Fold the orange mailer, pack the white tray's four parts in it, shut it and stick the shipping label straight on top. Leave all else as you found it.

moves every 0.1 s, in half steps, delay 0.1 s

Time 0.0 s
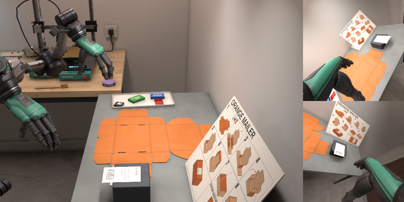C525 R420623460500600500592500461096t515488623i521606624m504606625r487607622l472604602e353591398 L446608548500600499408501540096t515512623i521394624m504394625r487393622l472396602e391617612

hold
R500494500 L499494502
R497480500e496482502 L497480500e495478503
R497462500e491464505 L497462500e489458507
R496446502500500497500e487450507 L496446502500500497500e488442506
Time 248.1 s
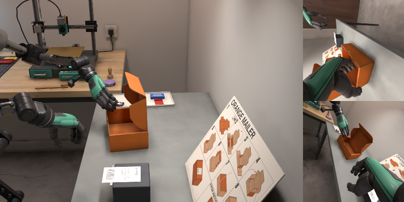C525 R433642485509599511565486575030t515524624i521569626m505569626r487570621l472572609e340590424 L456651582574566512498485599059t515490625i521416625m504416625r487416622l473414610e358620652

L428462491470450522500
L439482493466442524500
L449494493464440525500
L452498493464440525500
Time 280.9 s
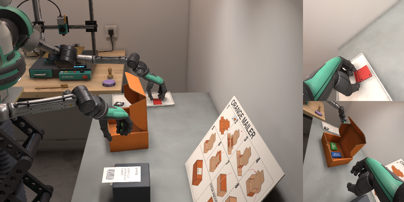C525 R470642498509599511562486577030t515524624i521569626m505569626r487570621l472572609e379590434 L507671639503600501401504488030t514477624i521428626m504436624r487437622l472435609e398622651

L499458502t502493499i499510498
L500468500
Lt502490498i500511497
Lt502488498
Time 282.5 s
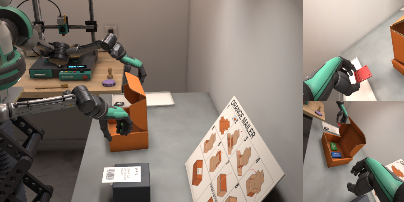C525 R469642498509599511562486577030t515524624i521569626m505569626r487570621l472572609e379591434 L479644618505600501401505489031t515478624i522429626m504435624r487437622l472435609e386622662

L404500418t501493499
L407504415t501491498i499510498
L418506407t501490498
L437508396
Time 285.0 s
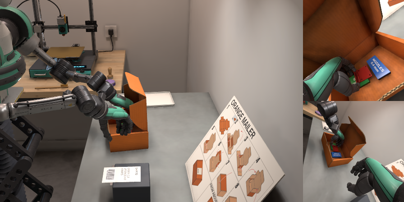C525 R469642498509599511562486577030t515524624i521569626m505569626r487570621l472572609e379591434 L474670566504600500401504490033t515479624i522428626m504435624r487436622l472434609e396635632

Lt500503500i500498500m500496500r500497500l500497500
Lt500506500i500494500m500492501r500493500l500493500
Lt500510500i500490499m500488501r500489500l501487500
Lt501507500i500493499r500488500l500486500
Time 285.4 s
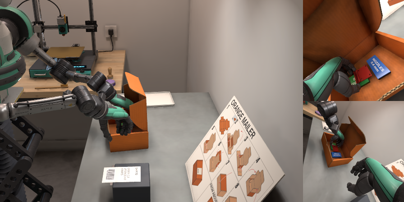C525 R469642498509599511562486577030t515524624i521569626m505569626r487570621l472572609e379591434 L474670566503600500401503490040t514483624i522425626m504429624r487432622l472430609e396635632

Lt501503500i500497499m500494500r500490500
Lt500499500
hold
Lt500499500m500499500
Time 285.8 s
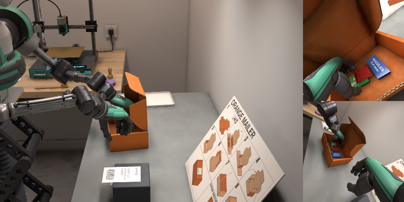C525 R469642498509599511562486577030t515524624i521569626m505569626r487570621l472572609e379591434 L474670566504600500401504490055t515489624i522418625m504420625r487419622l473416609e396635632

L502498501
L498490499
L489456494e512488502
L476420486e518482499
L459404488
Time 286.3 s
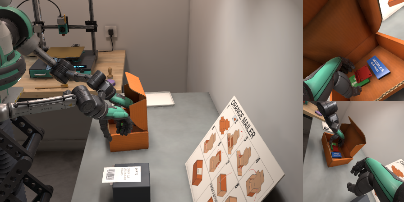C525 R470642498509599511562486577030t515524624i521569626m505569626r487570621l472572609e379591434 L473667566504600500401504490054t515488624i522418625m504419625r487418622l472416609e397634632

L443410495
L426426515502502501500
L421444542501506498500
L433470584501510498500
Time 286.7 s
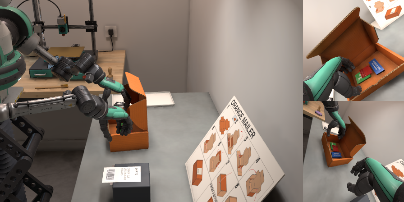C525 R470643498509599511562486577030t515524624i521569626m505569626r487570621l472572609e379590434 L460648566504600500400504491054t515488624i522418625m504419625r487418622l472416609e396632637

L455486620500514497500e430484623
L480496640498518496500e415464639
L500498641499520494500e405446634
L526502634501524493500e410432615
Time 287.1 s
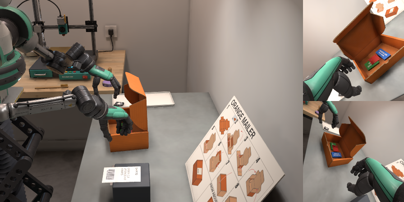C525 R469642498509599511562486577030t515524624i521569626m505569626r487570621l472572609e379591434 L453645590508600499400508502054t515488624i522418625m504419625r487418622l472416609e380627662

L550506627499530492500
L565514624499530492500
L567524615499528489500
L554562586499520492500
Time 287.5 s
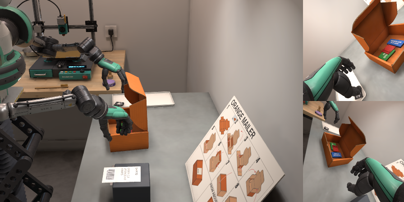C525 R469642498509599511562486577030t515524624i521569626m505569626r487570621l472572609e379590434 L463647615513599497403514521054t515488624i522418625m504419625r487418622l472416609e367613677

L536594552499512494500
L515578520
L505534504
hold
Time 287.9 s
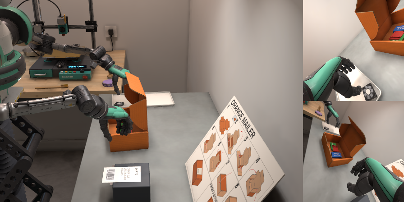C525 R470642498509599511562486577030t515524624i521569626m505569626r487570621l472572609e379590434 L469660625517599495406517529054t515488624i522418625m504419625r487418622l472416609e365614677

L498502499
L498506499
L497526498
L494548495
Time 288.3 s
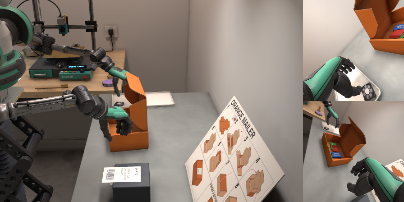C525 R469642498509599511562486577030t515524624i521569626m505569626r487570621l472572609e379590434 L469661624517598496406517529054t515488624i522418625m504419625r487418622l472416609e365615676

L494552498
L498538499
L500520500
hold
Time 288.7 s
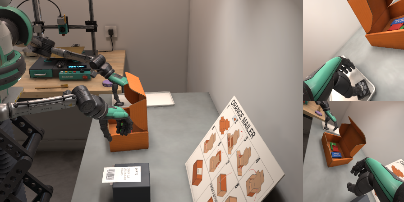C525 R469642498509599511562486577030t515524624i521569626m505569626r487570621l472572609e379590434 L469669624517598495406518528055t515488624i522418625m504419625r487418622l472416609e364618675

Li499501501
L500512500
Lt501500501
L500508500
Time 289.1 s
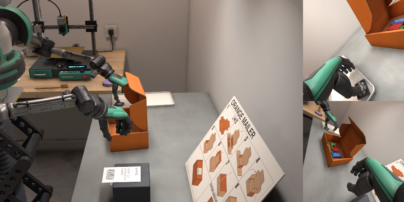C525 R469642498509599511562486577030t515524624i521569626m505569626r487570621l472572609e379590434 L468669624516599496406517529054t514488624i521419626m504419625r487418622l472416609e364618675

L500504503
L508504509
L516504515
L521504519
L521504522
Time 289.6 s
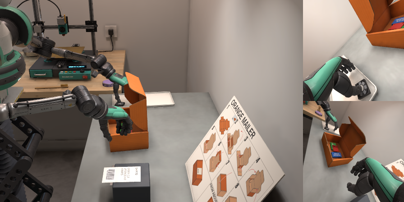C525 R469642498509599511562486577030t515524624i521569626m505569626r487570621l472572609e379590434 L470669626516599496406517529053t516487625i521419626m504419625r487418622l472416609e366618675

L523504523
L521502522
L514496514t498501500
L503486505
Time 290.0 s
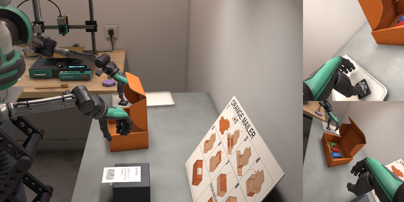C525 R469642498509599511562486577030t515524624i521569626m505569626r487570621l472572609e379590434 L475669630516599496406517528054t517488625i521419626m504419625r487418622l472416609e368617674

L486478504500500503500
L471478508503500510500
L461486507506500518500t500500499
L461494507507500521500
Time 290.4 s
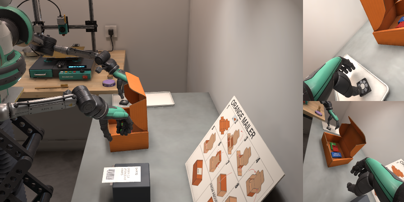C525 R470642498509599511562486577030t515524624i521569626m505569626r487570621l472572609e379590434 L472666631514599496405514529054t515488625i521419626m504419625r487418622l472416609e366615676

L473498504503500515500
hold
hold
hold
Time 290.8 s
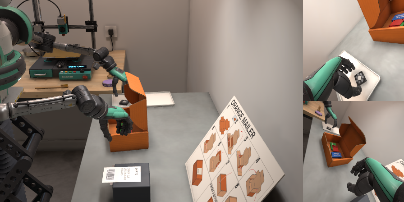C525 R469642498509599511562486577030t515524624i521569626m505569626r487570621l472572609e379590434 L466665632504600499404504529054t515488624i521419626m504419625r487418622l472416609e366612678

L494518498
L488534498
L490540500
L497532500
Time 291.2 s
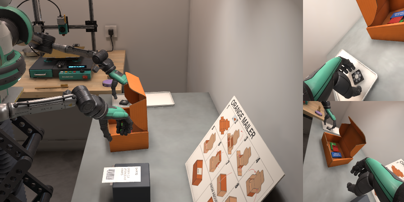C525 R469642498509599511562486577030t515524624i521569626m505569626r487570621l472572609e379590434 L465670632503600499404504529054t515488624i521419626m504419625r487418622l472416609e365613678

L500520500
hold
Lt500499501
hold
Lt500497500i500503499m500502500r500503500l500502500
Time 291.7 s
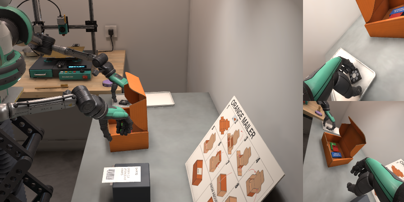C525 R469642498509599511562486577030t515524624i521569626m505569626r487570621l472572609e379590434 L465673632503600499404504529054t515488624i521419626m504419625r487418622l472416609e365614677

Lt500491500i500508500m500508501r500509500l500508500
Lt500488500i500512500m500512500r500512500l500511500
Lt500488500i500507500m500511500r500506500l500510500
Lt500496500i500505500m500506500r500505500l500504500
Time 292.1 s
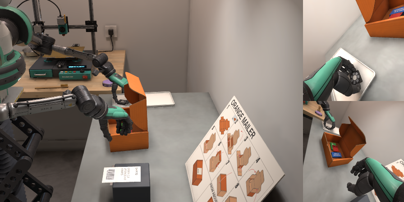C525 R469642498509599511562486577030t515524624i521569626m505569626r487570621l472572609e379590434 L465673632503600499404503529038t515481625i521428626m504428625r487428622l472426609e365614677

Lt500497499i500503499m500500499r500505500l500505500
Lt500490498i500506499m500501499
Lt501484496i500508498m500503498
hold
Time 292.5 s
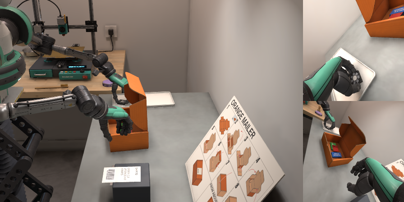C525 R469642498509599511562486577030t515524624i521569626m505569626r487570621l472572609e379590434 L465673632503600499404503529036t515480624i521429625m504428625r487433622l472432609e365614677

Lt501484497i500510498m500506499r500502500l500502500
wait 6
L500500500
L500494500
L500482500
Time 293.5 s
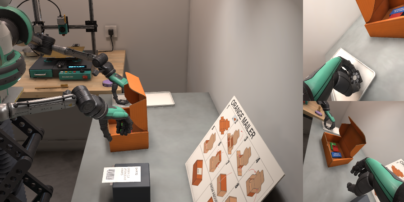C525 R469642498509599511562486577030t515524624i521569626m505569626r487570621l472572609e379590434 L465673632503600499404503529035t515479624i521430626m504429626r487435622l472434609e365614677

L500462500
L500448500
L500460500
L500484500
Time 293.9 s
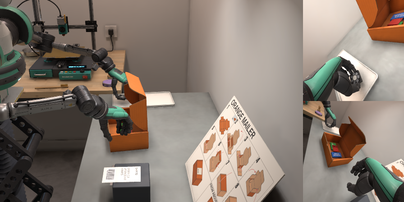C525 R469642498509599511562486577030t515524624i521569626m505569626r487570621l472572609e379590434 L465665632504600499404504529035t515479624i521430626m504429626r487435622l472434609e365611678

hold
hold
L496446489500498500500
L490398471500496500500
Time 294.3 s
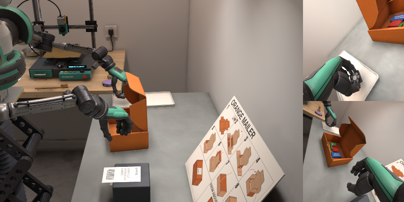C525 R470642498509599511562486577030t515524624i521569626m505569626r487570621l472572609e379590434 L465664632503600499404503529035t515479624i521430626m504429626r487435622l472434609e365611678

L476396437501486498500
L461434402502478501500
L452466377500470500500e548548462
L454482371500468500500e562562442
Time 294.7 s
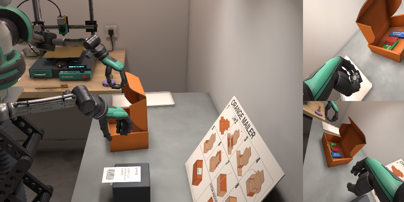C525 R469642498509599511562486577030t515524624i521569626m505569626r487570621l472572609e379590434 L459646617504600500402503518035t515479624i521430626m504429626r487435622l472434609e368610678

L460492368500470500500e574572421
L469494365500474500500e583570400
L486500364500480500500e588560383
L507500363500488500500e587542375
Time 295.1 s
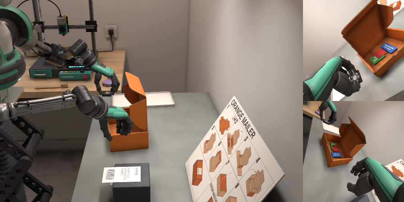C525 R469642498509599511562486577030t515524624i521569626m505569626r487570621l472572609e379590434 L451645587504600500400504496035t515479624i521430626m504429626r487435622l472434609e387627657

L523502362502492501500e581524373
L529502364e571508372
L532504367500496500500e557498377
L539510375498496499500e544492384
